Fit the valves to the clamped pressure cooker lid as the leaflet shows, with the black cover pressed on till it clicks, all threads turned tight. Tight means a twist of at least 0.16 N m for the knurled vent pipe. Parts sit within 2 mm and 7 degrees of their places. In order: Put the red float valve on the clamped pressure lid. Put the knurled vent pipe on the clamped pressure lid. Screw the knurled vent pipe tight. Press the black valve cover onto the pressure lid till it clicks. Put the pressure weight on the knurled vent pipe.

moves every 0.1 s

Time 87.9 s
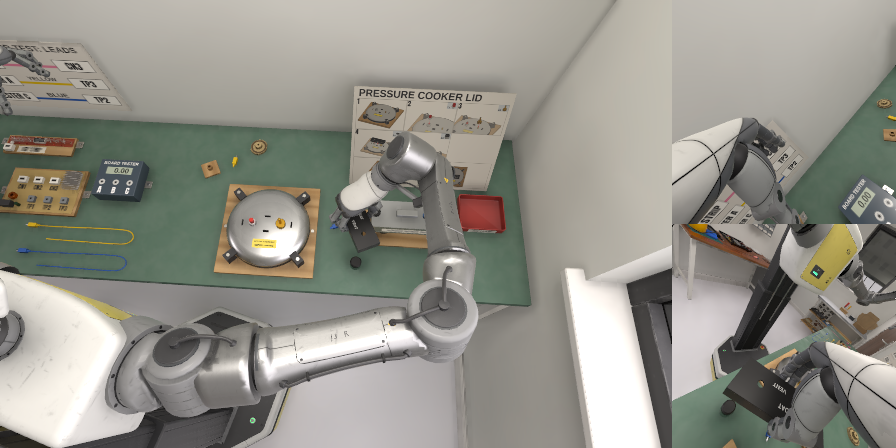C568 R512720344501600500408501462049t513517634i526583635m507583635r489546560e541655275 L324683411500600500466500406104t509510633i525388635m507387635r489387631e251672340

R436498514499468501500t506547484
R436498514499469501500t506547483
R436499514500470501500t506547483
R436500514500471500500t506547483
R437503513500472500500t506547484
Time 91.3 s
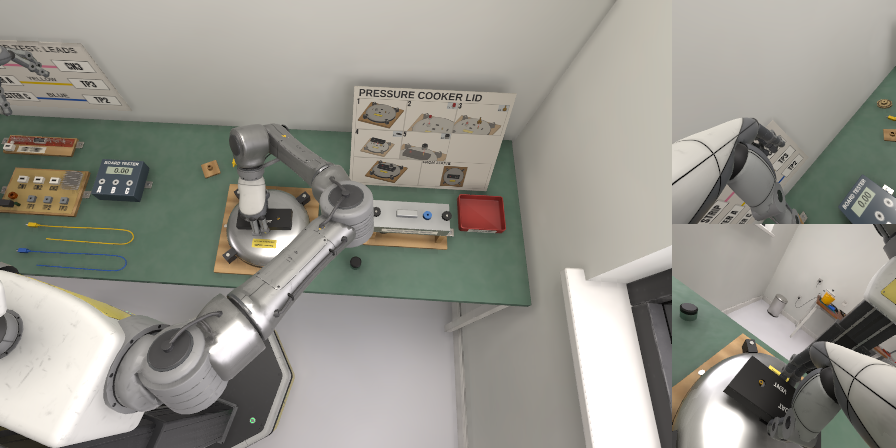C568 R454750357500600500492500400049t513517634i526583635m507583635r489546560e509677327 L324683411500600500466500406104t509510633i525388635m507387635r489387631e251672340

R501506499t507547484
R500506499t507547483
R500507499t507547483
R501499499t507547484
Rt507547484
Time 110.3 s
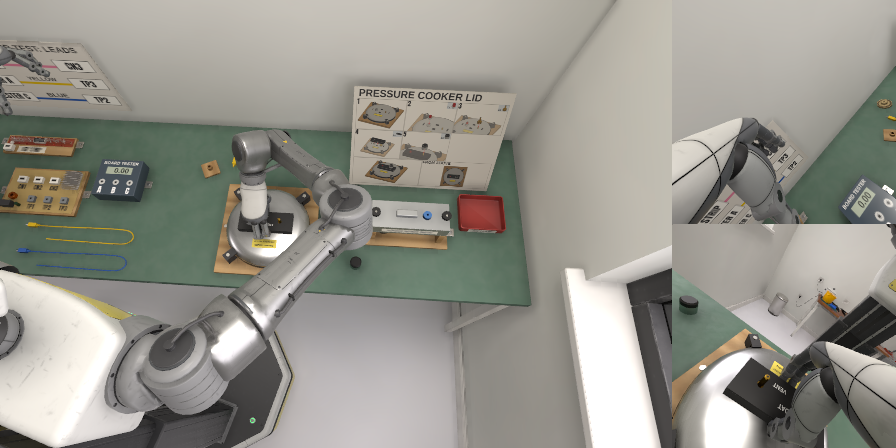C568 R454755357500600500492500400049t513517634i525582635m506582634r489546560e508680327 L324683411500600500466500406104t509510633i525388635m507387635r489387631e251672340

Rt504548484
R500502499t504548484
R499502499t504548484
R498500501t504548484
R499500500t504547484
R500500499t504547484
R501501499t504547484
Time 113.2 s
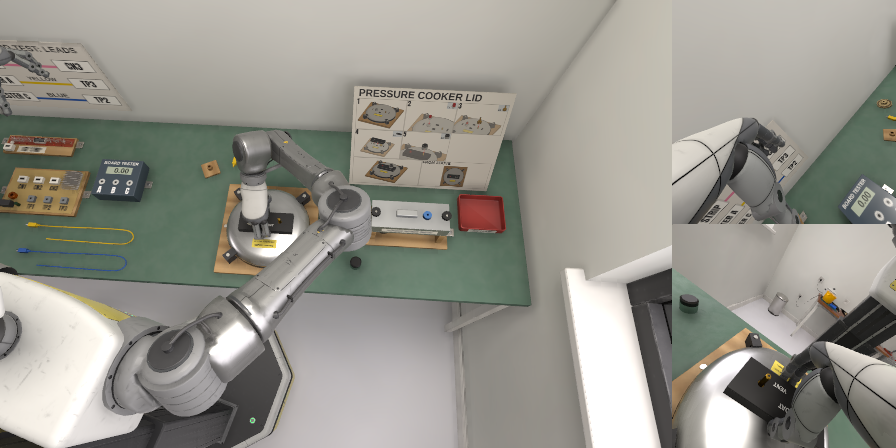C568 R454756357500600500492500400049t513517634i525583635m507583635r489546560e508681327 L324683411500600500466500406104t509510633i525388635m507387635r489387631e251672340

R501498499t505547483
R501496499t505547484m499475492
R501495499t505547484
Rt505547484
Rt505547483
Rt505547483
Rt503532492i499484497m499483495
Rt500508499i500496499m500496499
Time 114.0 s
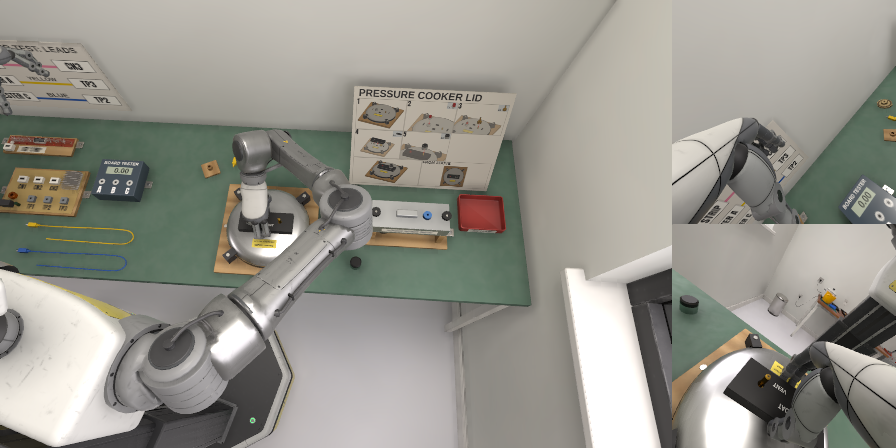C568 R454755357500600500492500400050t513517634i525583635m507583635r489546560e508680327 L324683411500600500466500406104t509510633i525388635m507387635r489387631e251672340

R501495499t500499500i500501500m500501500
hold
R501492499i500501500
R500483499t500500499m500500499
R503475498500498500500t500497500i500503500m500503500
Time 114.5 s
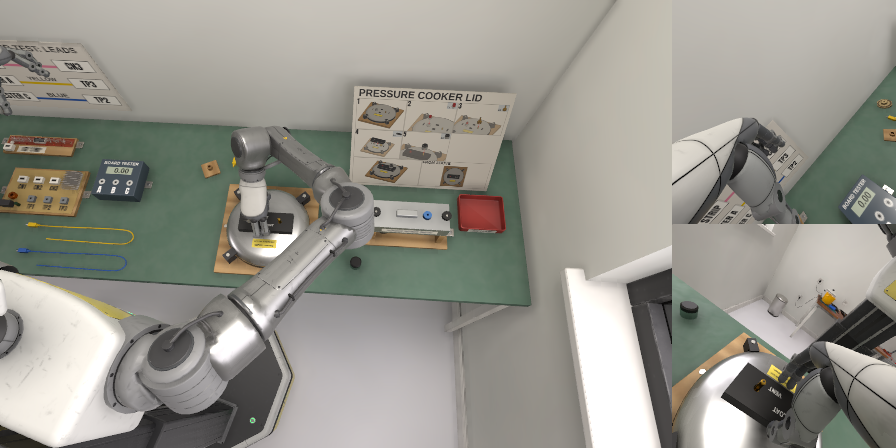C568 R454750357500600500493500400053t513515634i525585635m507584635r489546560e509678327 L324683411500600500466500406104t509510633i525388635m507387635r489387631e251672340

R514471494500494500500t499493500i500507500m500507500r500498504
R527473488500490500500t499492500i500510500m500510500r500497507e516475491
R541482481500485500500t499496500i500507500m500507500r500498508e521467486
R551492476499481500500i500503500m500502500r500499506
R556498474499478500500t500501500i500499500r500500504
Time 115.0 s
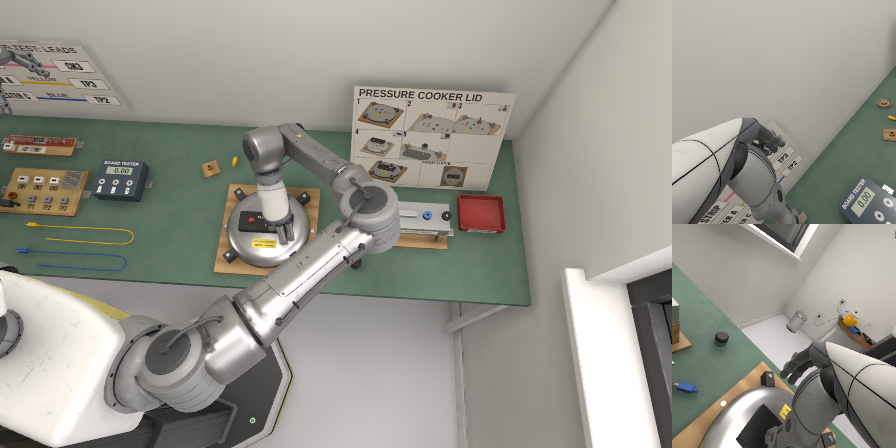C568 R473741349500600501518501402070t512508634i525594635m507594635r489543569e519664320 L324683411500600500466500406104t509510633i525388635m507387635r489387631e251672340

R557500474499476499500r500500503e522472475
R557501474499475499500e520470474
R556500475499475499500
R556502475500476500500
R554508475500478499500
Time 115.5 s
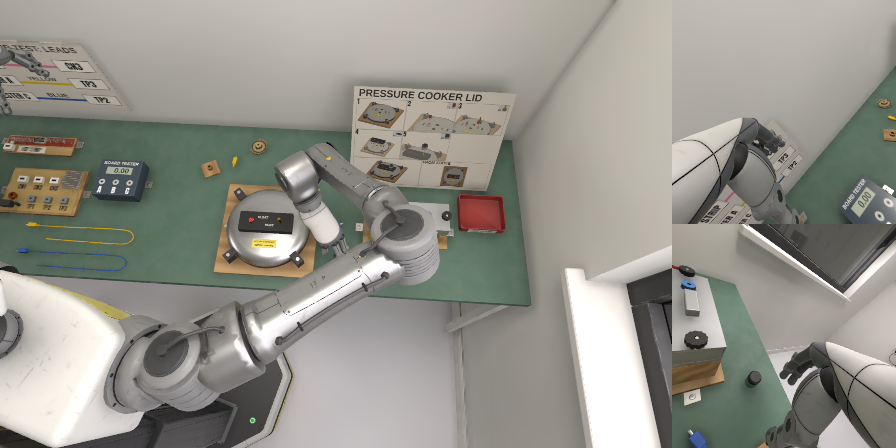C568 R502742336499600501558501419068t512509634i525593635m507593635r489544571e531652302 L324683411500600500466500406104t509510633i525388635m507387635r489387631e251672340

R547515479500481499500
R536522483499485499500
R524525489499489499500
R513525494500493499500
R506520496
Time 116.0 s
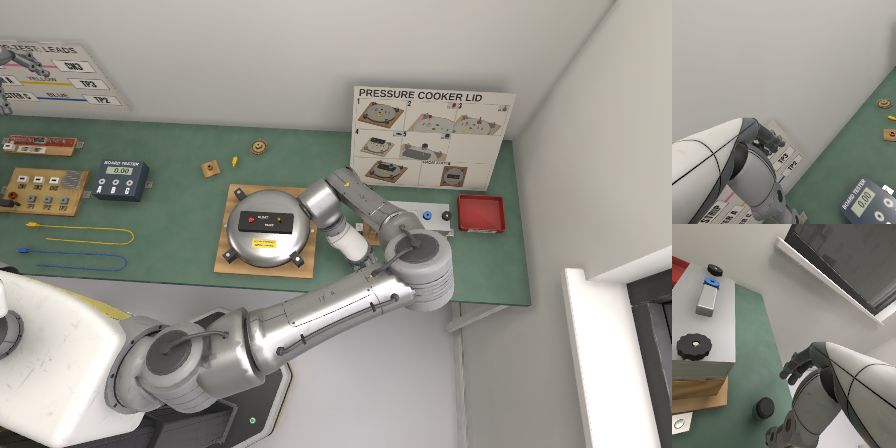C568 R516753330500600499574500433068t512509634i525593635m507593635r489544571e536653292 L324683411500600500466500406104t509510633i525388635m507387635r489387631e251672340

R503513497
R501506498
R501502499500499500500
hold
R500499499
R500501499t500503500i500497500m500498500
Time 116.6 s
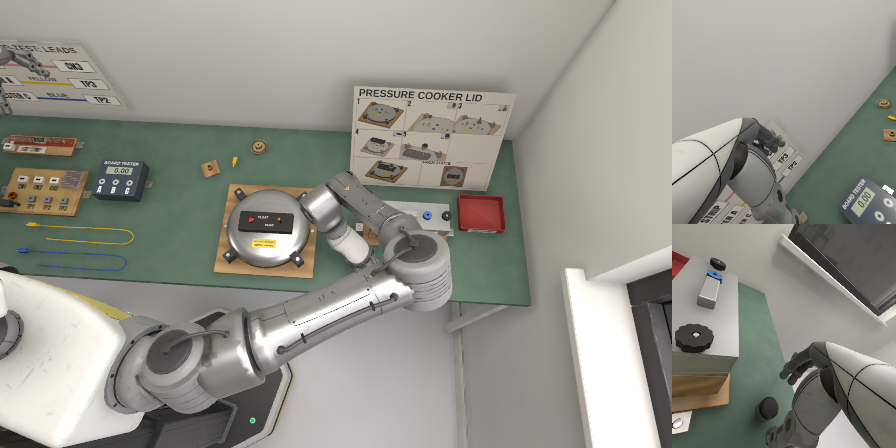C568 R516756330500600499575500433068t512509634i525593635m507593635r489544571e536655293 L324683411500600500466500406104t509510633i525388635m507387635r489387631e251672340

R501506498t501505500i500495500m500495500
R502511498t501505500i500495500
R501515498t501505500i500495500m500495500
R500518499t501504500i500495500m500495500
R500517499t501504500i500495500m500495500e497509507
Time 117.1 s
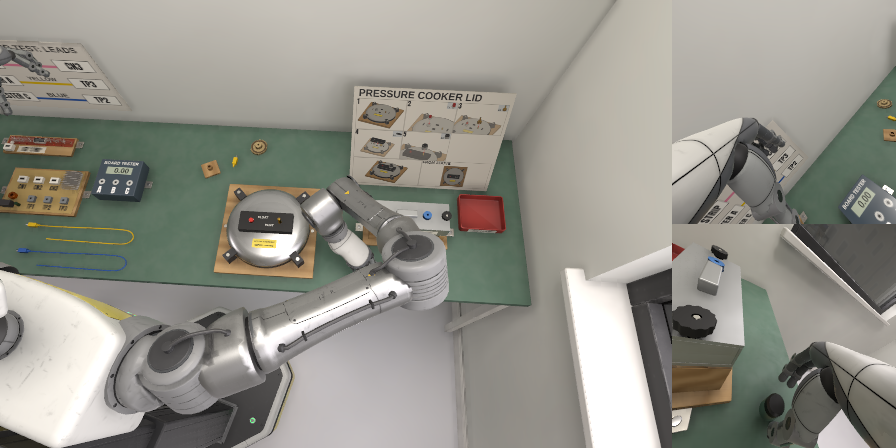C568 R517762330500600499575500433055t513515634i525586635m507587635r489544571e535659294 L324683411500600500466500406104t509510633i525388635m507387635r489387631e251672340

R500514499t501504500i500495500m500495500e498507505
R500510499i500495500m500495500e498507504
R500506499t501503500i500495500m500495500e498504504
Rt500503500i500495500m500495500
R500500499t501503500i500495500m500495500
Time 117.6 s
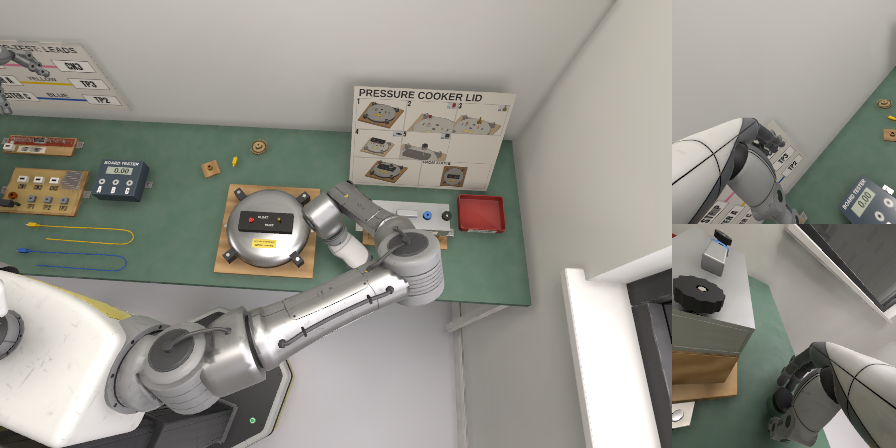C568 R517767330500600499575500433042t514520634i525578635m507579635r489544571e534662296 L324682411500600500466500406104t509510633i525388635m507387635r489387631e251672340

Rt501504500i500495500m500495500
Ri500495500m500495500
Rt501503501i500495500m500495500
Rt500503501i500495500m500495500
Rt501504500i500495500m500495500
